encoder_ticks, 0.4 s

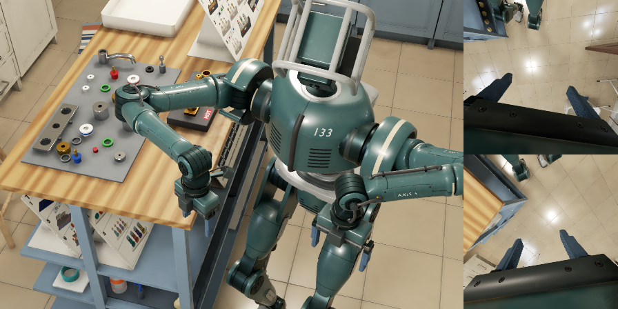R joints 102 34 -87 106 -78 96 -95, 419 -107 206, 1 0 -100, 21 98 0, 74. L joints -26 128 45 123 125 -82 53, 343 237 257, 0 0 -100, 0 100 0, 110. Torso joints 403. Base. Camera 1224 548 1485, -58 -40 -71, -57 82 0
3208,2435,1061,3257,1157,3146,970,74,1753,3500,2562,3444,3471,1110,2653,110,403,0,0,2048

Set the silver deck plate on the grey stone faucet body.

3213,2598,1030,3301,1137,3140,1048,72,1754,3500,2563,3444,3471,1109,2653,110,403,0,0,2048
